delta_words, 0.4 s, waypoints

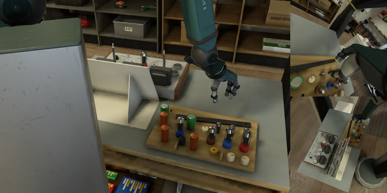R 252 587 798, 0 100 0, 88 0 47, 43, tips 15 18 124, 24 76 126, 6 76 126. Base. Camera 767, -2 59 81, 100 3 0

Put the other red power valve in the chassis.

R right 71 down 31 near 99 cw 11 open 1t500500500i500500500m500500500 B500500500
